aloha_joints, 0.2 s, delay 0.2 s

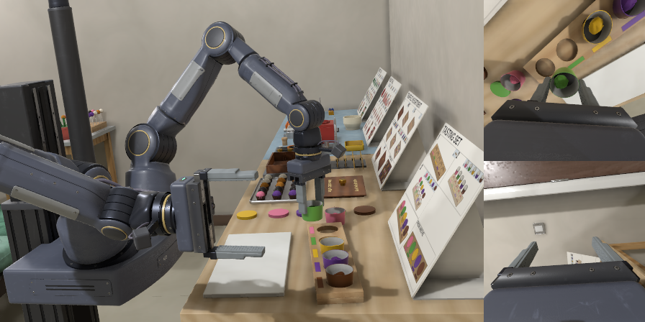R joints 107 41 80 136 149 43 -129, 459 -391 260, 100 -8 0, 0 0 -100, 110. L joints -11 41 4 93 -27 55 -4, 495 117 104, -1 0 -100, -57 -82 0, 54. Torso joints 486. Base. Camera 626 -1135 520, -22 95 -22, 97 21 -9
[-0.188, 0.720, 0.063, 1.621, -0.474, 0.952, -0.063, 0.49, 1.864, 0.708, 1.398, 2.370, 2.598, 0.745, -2.243, 1.00, 0.486, 0.000, 0.000, 0.000]

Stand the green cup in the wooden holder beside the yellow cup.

[-0.216, 0.861, 0.067, 1.434, -0.467, 0.997, -0.061, 0.45, 1.865, 0.709, 1.399, 2.371, 2.596, 0.745, -2.242, 1.00, 0.486, 0.000, 0.000, 0.000]
